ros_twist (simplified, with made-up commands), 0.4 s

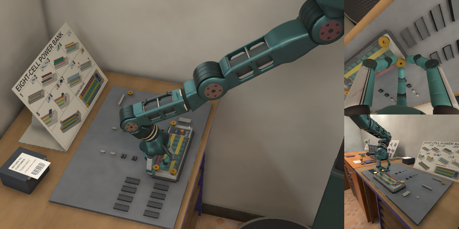R 457 263 59, 0 1 -100, 77 63 1, 27, tips 0 -22 152, 19 11 152, -19 11 152. Base. Camera -82 1148 1267, 35 -64 -68, -88 -47 0

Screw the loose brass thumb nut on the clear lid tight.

twist: {linear: {x: 0.000, y: 0.001, z: -0.002}, angular: {x: -0.01, y: 0.00, z: 1.90}}
gripper: {position: 0.027}
thumb: {thumb_x: 0.000, thumb_y: 0.000, thumb_z: 0.000}
index: {index_x: 0.000, index_y: 0.000, index_z: 0.000}
middle: {middle_x: 0.000, middle_y: 0.000, middle_z: 0.000}
cmd_vel: {linear: {x: 0.000, y: 0.000}, angular: {z: 0.000}}
